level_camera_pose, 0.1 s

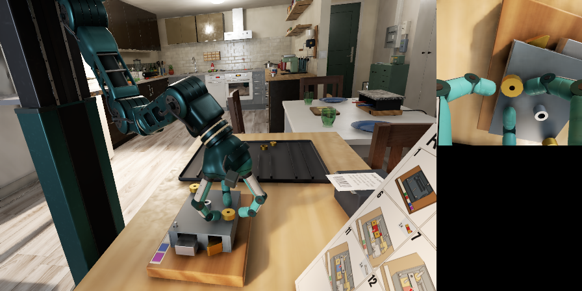R 1 293 428, 0 100 -1, -90 0 44, 41, tips 0 -28 136, 26 15 137, -24 14 136. Base. Camera 1154, -2 33 95, 100 7 0
R500573357500600499410500544041t500500500i500500500m500500500 B500500500

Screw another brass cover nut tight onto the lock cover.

R497573356500600499410500544039i498499500
